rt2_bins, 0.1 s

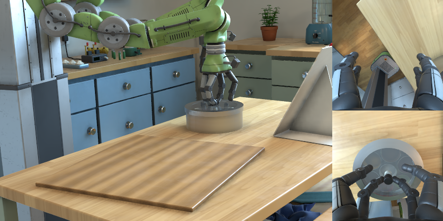R 566 73 86, 2 -1 -100, -33 -94 0, 60, tips 18 -38 139, 18 38 139, -18 17 148, -18 -15 148. L 429 360 128, 0 0 -100, 69 -73 0, 126, tips 18 74 147, 18 -74 147, -18 -74 147, -18 74 147. Base. Camera 1225 -1503 446, -46 86 -22, 89 46 -5

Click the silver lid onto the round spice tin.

0 128 127 129 128 128 128 133 128 128 128 128 128 128 128 128 128 128 128 128 128 128 128 128 128 128 0 128 128 128 128 128 128 128 128 128 128 128 128 128 128 128
